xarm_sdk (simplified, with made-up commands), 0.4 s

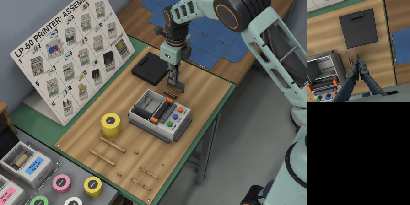R 542 -176 54, 0 0 -100, -1 -100 0, 2. Base. Camera 120 628 1093, 32 -52 -79, -85 -53 0
arm.set_servo_cartesian([542.0, -175.8, 53.9, 179.8, 0.0, -0.5])
arm.set_gripper_position(10)
base.move(0.0, 0.0, 0.0)

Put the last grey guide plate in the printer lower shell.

arm.set_servo_cartesian([543.3, -167.4, 94.8, 179.8, 0.0, -0.5])
arm.set_gripper_position(0)
